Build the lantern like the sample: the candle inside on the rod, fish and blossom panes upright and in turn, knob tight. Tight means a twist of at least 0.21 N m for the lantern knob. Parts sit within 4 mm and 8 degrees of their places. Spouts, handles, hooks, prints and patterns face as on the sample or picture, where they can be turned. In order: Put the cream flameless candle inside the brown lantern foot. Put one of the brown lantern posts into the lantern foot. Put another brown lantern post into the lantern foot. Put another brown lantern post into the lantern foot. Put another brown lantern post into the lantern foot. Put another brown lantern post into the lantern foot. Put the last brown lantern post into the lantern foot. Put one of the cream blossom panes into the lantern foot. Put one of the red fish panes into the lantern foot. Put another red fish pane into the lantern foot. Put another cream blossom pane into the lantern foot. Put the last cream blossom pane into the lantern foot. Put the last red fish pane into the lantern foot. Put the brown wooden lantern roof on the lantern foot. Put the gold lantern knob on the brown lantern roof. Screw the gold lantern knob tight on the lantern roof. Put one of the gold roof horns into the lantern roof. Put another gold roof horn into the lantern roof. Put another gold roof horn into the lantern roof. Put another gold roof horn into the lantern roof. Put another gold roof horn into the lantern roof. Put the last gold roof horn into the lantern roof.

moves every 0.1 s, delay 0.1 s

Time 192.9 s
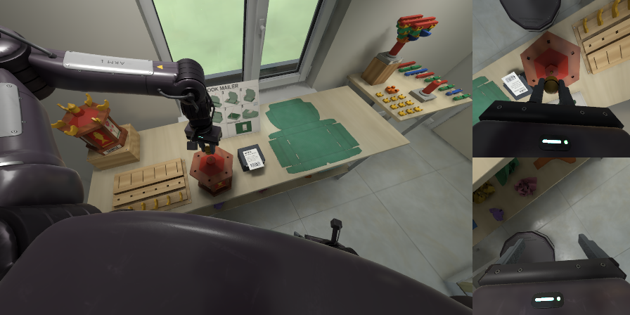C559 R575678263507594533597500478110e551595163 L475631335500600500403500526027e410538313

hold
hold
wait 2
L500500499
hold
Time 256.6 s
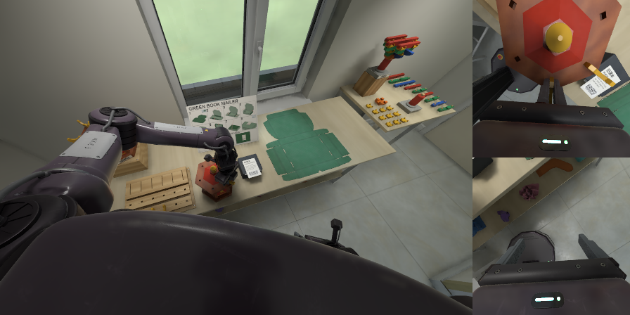C559 R575677263507594533597500478110e551594163 L492681325500600500553500585007e426579317

L500508499
L500500499
hold
hold
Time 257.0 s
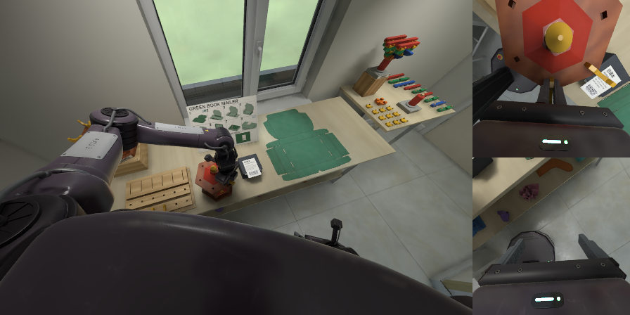C559 R575678264507594533597500478110e551595164 L492681325500600500553500585007e426579318

hold
hold
hold
L500499499500500500519
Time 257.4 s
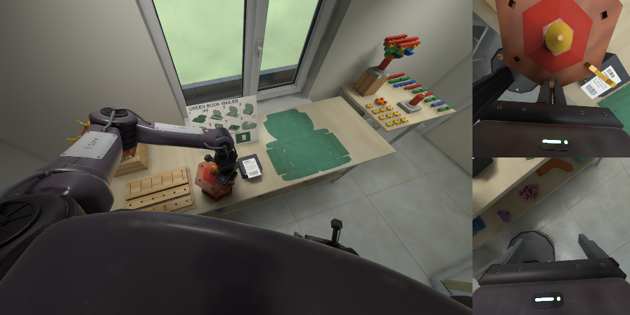C559 R575677263507594533597500478110e551594163 L492681324500600500553500585007e426579317

hold
hold
hold
hold
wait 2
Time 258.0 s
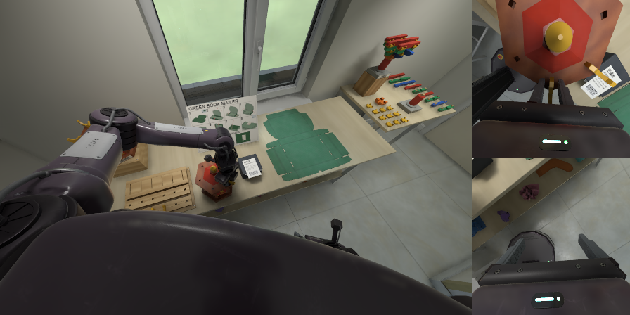C559 R575677263507594533597500478110e551594163 L492681324500600500553500585026e426579317

L499500499
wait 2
L500498499
L500489499
L500479500
L500475500
L498476499
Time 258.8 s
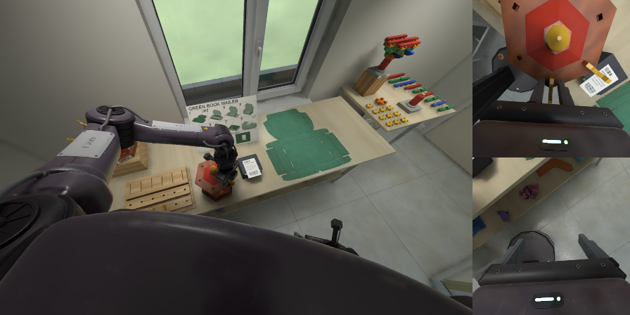C559 R575677263507594533597500478110e551594163 L492677324500600500553500585026e425577317

L492483497500501500500
L484492495500504500500
L470500491500507500500
L458506488500510500500
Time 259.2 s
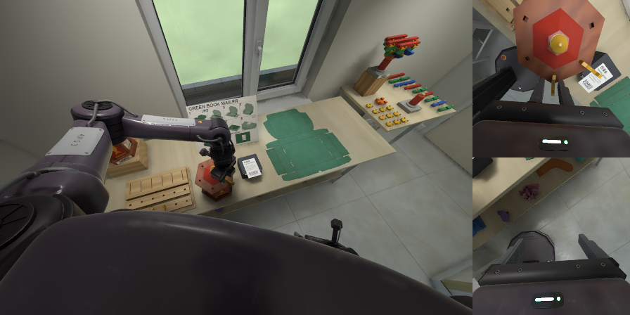C559 R575677263507594533597500478110e551594163 L488670324500600500556500583026e420574317

L449511486500512500500
L444513485500513500500e458489474
L443515484500513500500
L445516485500513500500
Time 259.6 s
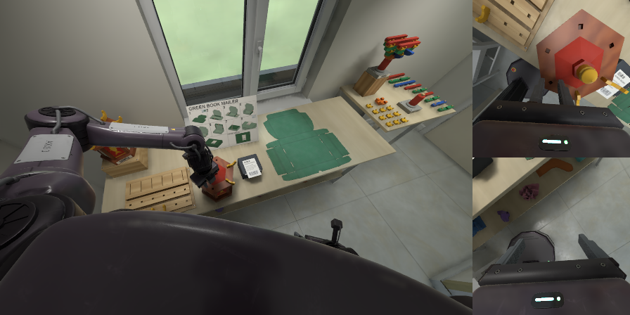C559 R575677263507594533597500478110e551594163 L468674318500600500569500572026e403571307

L445517485500513500500
L445516485500514500500
L445517484500514500500
L445520485501513500500
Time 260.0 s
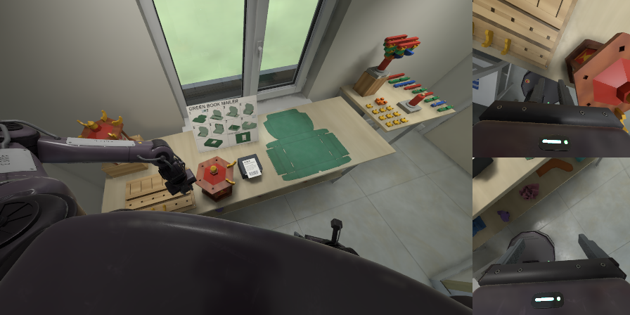C559 R575677263507594533597500478110e552595163 L443681312500600499582500557026e387566292

L446522486501513500500
L449524486500513501500
L454529487500511501500
L462531489501510500500
